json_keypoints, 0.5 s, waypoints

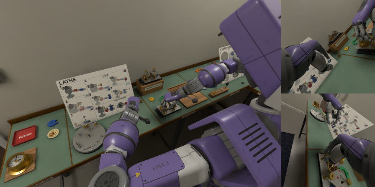R 441 73 75, 8 9 -99, 52 85 12, 11, tips 15 33 124, 24 58 126, 6 60 125, -10 40 66. L 495 264 121, 41 -18 -89, -76 47 -44, 11, tips 15 -28 124, 16 -66 125, 7 -44 74, -10 -40 66. Base. Camera 1 477 713, 67 -33 -67, -44 -90 0
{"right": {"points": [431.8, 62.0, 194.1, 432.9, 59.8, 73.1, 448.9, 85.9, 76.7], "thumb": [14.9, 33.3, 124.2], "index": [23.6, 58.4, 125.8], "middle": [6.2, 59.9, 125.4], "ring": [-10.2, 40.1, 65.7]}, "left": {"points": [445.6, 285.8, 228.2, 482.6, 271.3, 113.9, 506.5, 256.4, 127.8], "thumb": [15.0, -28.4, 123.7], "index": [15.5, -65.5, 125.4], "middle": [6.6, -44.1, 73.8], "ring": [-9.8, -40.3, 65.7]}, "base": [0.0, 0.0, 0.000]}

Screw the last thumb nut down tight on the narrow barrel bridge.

{"right": {"points": [428.1, 61.7, 193.4, 432.3, 62.9, 73.1, 446.6, 76.7, 75.4], "thumb": [16.6, 51.5, 117.6], "index": [21.6, 49.2, 121.6], "middle": [5.6, 50.4, 120.9], "ring": [-10.2, 40.1, 59.6]}, "left": {"points": [445.6, 285.6, 228.3, 482.6, 271.1, 114.0, 506.5, 256.2, 127.9], "thumb": [15.0, -28.5, 123.7], "index": [15.5, -65.7, 125.4], "middle": [6.6, -44.0, 73.9], "ring": [-9.8, -40.3, 65.8]}, "base": [-0.1, 0.1, 0.000]}
